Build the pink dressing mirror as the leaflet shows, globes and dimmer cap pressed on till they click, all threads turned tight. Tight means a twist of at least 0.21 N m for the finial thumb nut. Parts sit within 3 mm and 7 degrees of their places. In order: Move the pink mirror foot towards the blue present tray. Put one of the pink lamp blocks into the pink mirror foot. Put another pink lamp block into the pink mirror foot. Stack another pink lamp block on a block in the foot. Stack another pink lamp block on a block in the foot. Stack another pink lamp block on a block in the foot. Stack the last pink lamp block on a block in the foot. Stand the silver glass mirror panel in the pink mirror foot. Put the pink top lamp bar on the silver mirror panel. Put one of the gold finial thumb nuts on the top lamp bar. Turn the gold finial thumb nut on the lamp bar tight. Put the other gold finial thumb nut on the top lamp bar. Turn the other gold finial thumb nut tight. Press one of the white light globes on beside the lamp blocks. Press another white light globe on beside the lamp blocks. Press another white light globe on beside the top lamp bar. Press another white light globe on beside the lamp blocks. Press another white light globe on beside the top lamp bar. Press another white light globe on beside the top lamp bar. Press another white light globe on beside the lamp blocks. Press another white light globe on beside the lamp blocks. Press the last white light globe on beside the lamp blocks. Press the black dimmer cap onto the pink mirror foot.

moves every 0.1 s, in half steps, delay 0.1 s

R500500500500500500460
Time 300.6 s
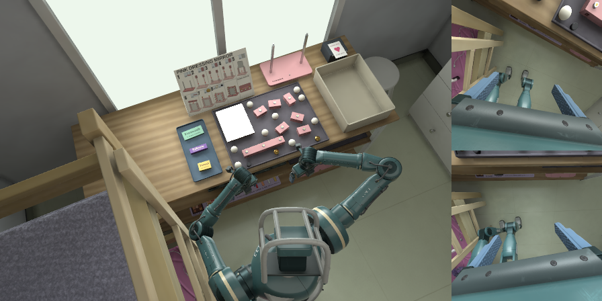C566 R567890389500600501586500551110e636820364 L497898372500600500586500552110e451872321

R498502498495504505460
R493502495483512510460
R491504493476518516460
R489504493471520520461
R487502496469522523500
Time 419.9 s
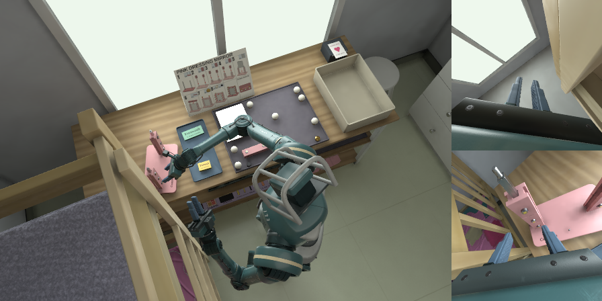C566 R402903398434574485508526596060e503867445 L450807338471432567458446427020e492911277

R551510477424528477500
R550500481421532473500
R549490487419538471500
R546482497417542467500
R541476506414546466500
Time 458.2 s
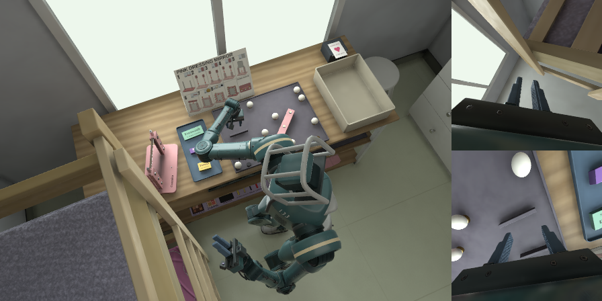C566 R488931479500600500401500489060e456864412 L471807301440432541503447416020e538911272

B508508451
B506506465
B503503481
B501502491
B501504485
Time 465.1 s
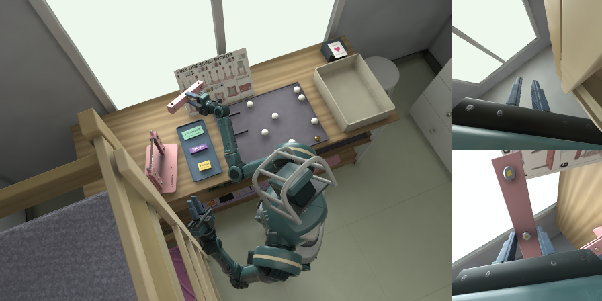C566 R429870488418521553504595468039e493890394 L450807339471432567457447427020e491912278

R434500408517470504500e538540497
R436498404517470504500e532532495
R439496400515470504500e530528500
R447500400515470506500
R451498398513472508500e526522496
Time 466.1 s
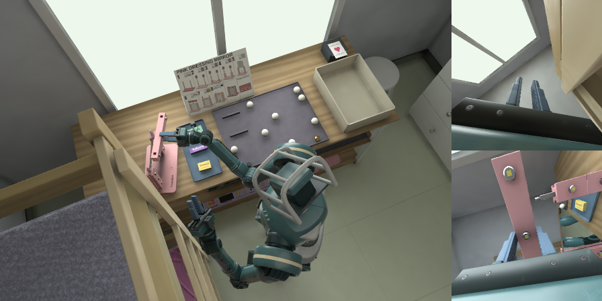C566 R401870433400503507502600498039e509905391 L450807339471432567457447427020e491911278

R490500457505490503500
R498498486500496502500
hold
hold
R474504502
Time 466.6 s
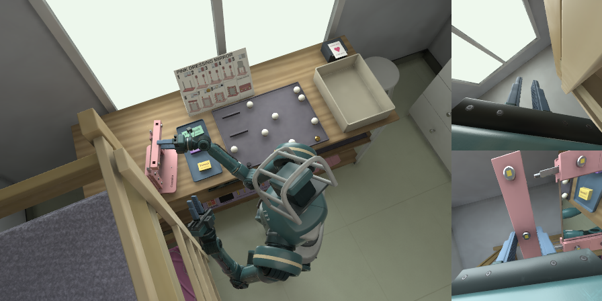C566 R399870425400500501500600500039e510906390 L450807339471432567457446427020e491911278

R450508501
R445514500
R458518500
R476522499
R492526501502498500500
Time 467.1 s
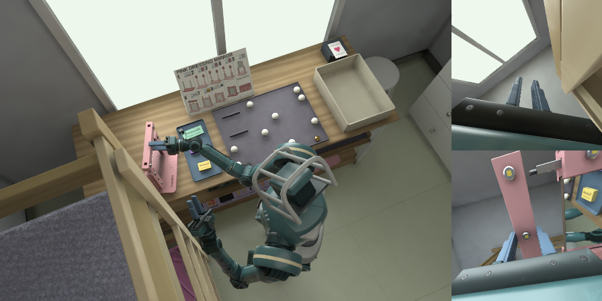C566 R387874425400500501500600500039e505902393 L450807339471432567457447427020e491911278

R500528500
R502526500500500500500
R500516500
hold
R502500502
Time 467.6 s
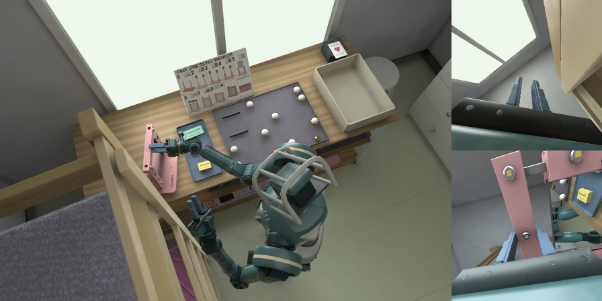C566 R387880425400500500500600501039e507903395 L450807339471432567457447427020e491911278

hold
R502500500
R502514502
R502530502
R502538500
R502536500
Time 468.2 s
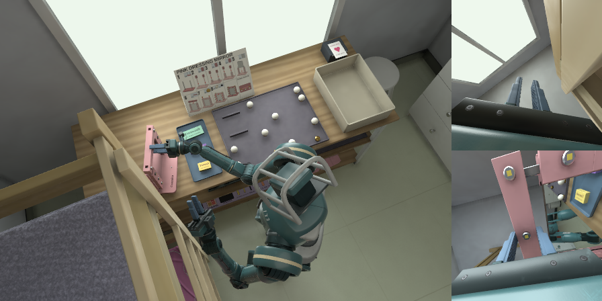C566 R387883425400500500500600500039e508904395 L450807339471432567457447427020e491911278

R502524502
hold
hold
hold
R502504500500500500517
hold
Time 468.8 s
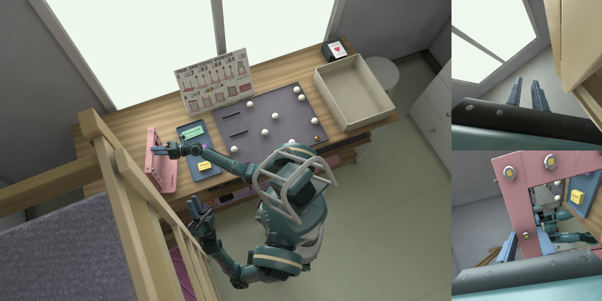C566 R387887425400500500500600500039e509905397 L450807339471432567457447427020e491911278

hold
hold
R506500501
R535498503
R568498508502500498490
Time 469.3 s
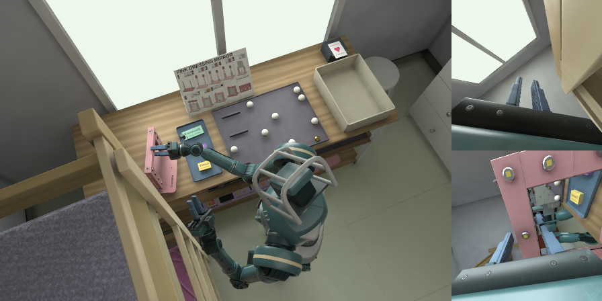C566 R388888425400500500500600500056e510906396 L450807339471432567457447427020e491911278

R585502530505500491500
R588506552506500485500
R590512564507500481500
R592516562507500479500
R595522557509498477500
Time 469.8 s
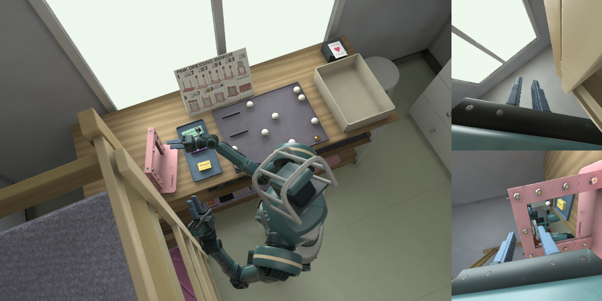C566 R409889435400510500510599504046e523913399 L450807339471432567457446427020e491911278

R598528551508498473500e556514536
R601534542508498471500
R604538532510498468500
R604542523509498464500
R607546517507498463500
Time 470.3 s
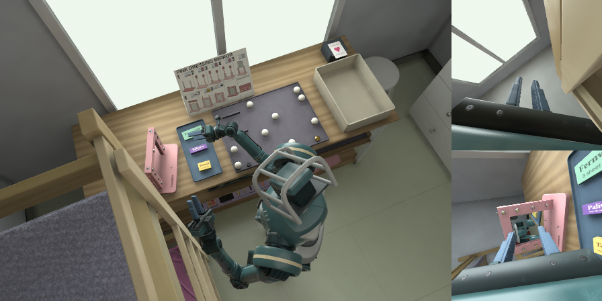C566 R437897448406535501535593513046e540917408 L450807339471432567457446427020e491911278

R608550509507498463500
R607550503507496463500
R609550499505496463500
R610550494505496461500
R610548490505496461500
